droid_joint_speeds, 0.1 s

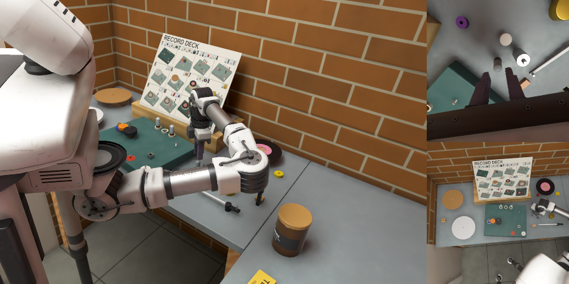R joints 10 98 -81 113 -79 95 98, 541 326 83, 0 0 -100, 11 -99 0, 28. Torso joints 623. Base. Camera 340 -595 719, 23 82 -52, 97 -22 8

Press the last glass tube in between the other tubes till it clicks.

[0.00, -0.06, -0.09, 0.02, -0.09, -0.06, 0.00, 0.75, -0.001, 0.000, 0.000, 0.00]
